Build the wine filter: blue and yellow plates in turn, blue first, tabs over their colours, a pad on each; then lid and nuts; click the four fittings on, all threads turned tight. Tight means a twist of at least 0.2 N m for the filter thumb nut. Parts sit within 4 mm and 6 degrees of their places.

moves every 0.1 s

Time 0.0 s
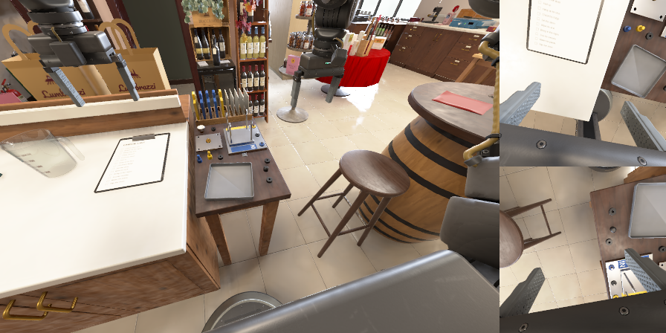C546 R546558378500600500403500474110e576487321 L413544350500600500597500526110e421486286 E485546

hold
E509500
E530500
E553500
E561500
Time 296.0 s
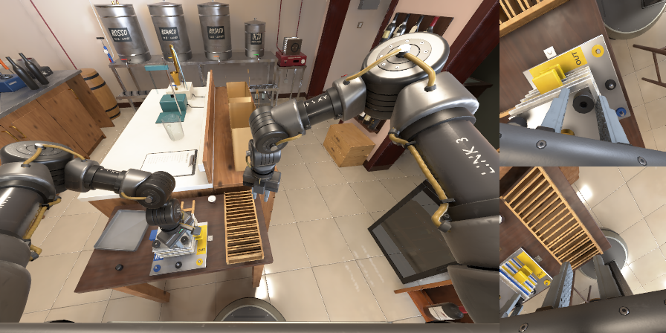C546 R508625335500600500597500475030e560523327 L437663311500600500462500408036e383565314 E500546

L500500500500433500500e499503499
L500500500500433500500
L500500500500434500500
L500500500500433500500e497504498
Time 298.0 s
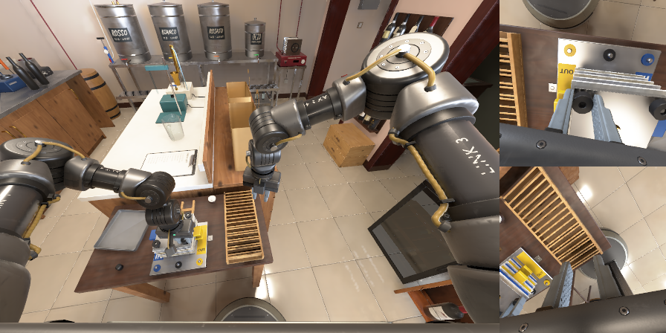C546 R508625335500600500597500475030e560523327 L437663311500600500400500508026e383564315 E500546

L501500501500567500500
L501500501500567500500e504495503
L501500501500567500500
L501500501500566500500
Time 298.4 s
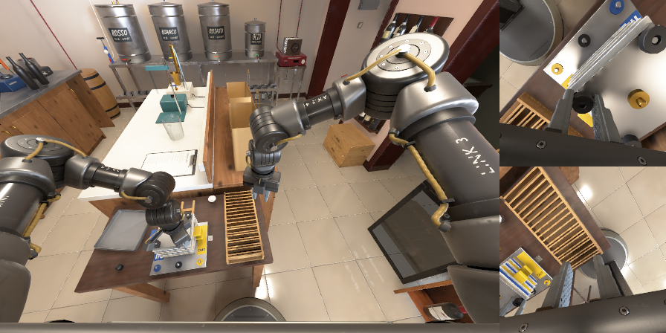C546 R508625335500600500597500475030e560523327 L437663311500600500444500583026e384563316 E500546

L502500501500567500500
L502500501500567500500e503496503
L502500501500567500500
L502500501500566500500e505494504
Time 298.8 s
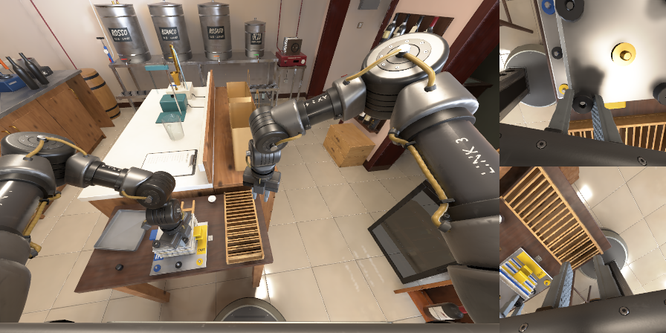C546 R508625335500600500597500475030e560523327 L437663311500600500530500595026e385561316 E500546

L502500500500567500500
L502500500500567500500
L502500500500563500510e503495503
L501500500500543500500
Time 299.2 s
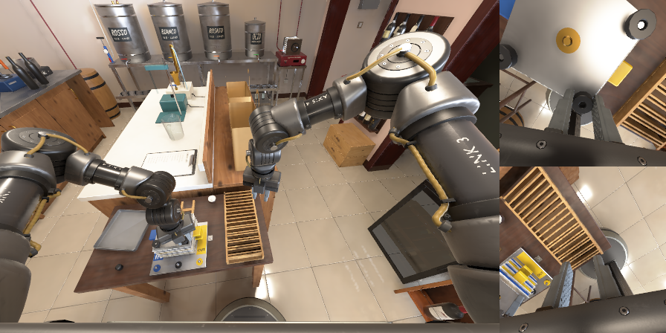C546 R508625335500600500597500475030e560523327 L437663311500600500592500539026e386560317 E500546

L501500500500517500500
L501500499500480500500
L500500499500452500500
L500500500500436500500
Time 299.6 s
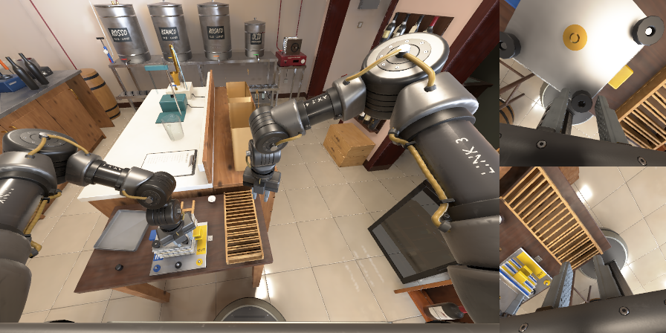C546 R508625335500600500597500475030e560523327 L437663311500600500575500566036e386560317 E500546

L500500500500433500500e497502499
L500500500500433500500
L500499500500434500500
L500500500500434500500
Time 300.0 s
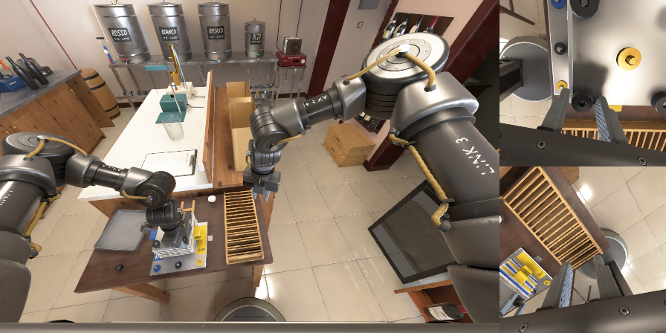C546 R508625335500600500597500475030e560523327 L437663311500600500495500600036e385561316 E500546

L500500500500433500500e498504498
L500500499500434500500
L500500499500433500500
L500500499500433500500e499501499
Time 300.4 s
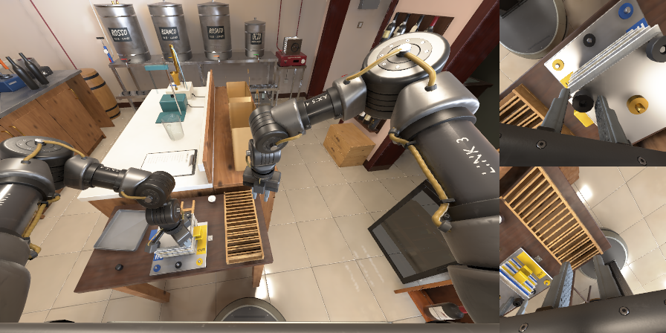C546 R508625335500600500597500475030e560523327 L437663311500600500418501558036e384563315 E500546

L500500500500433501500
L501499501500434501500
L501500500500434500500
L500500500500433500500
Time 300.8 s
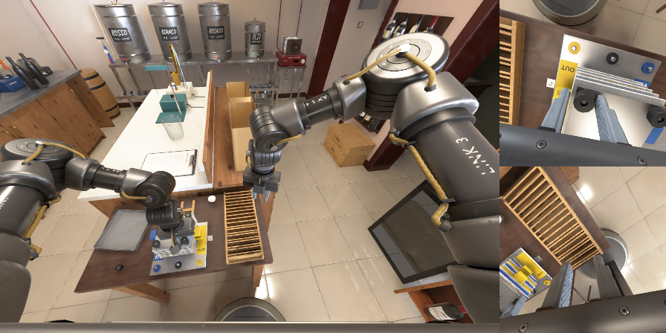C546 R508625335500600500597500475030e560523327 L437663311500600500404500472036e383564315 E500546

L499500499500434500500e498503498
L500500500500433500500
L500500500500433500500
L500500500500434500500e500502499
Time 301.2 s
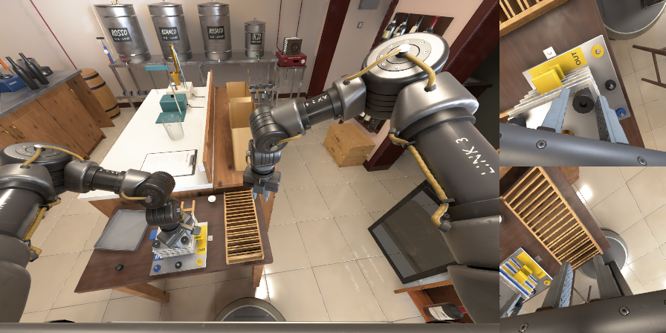C546 R508625335500600500597500475030e560523327 L437663311500600500462500407036e383566314 E500546

L500500500500433500500
L500500500500433500500
L500500500500433500500
L500500500500433500500e499503499
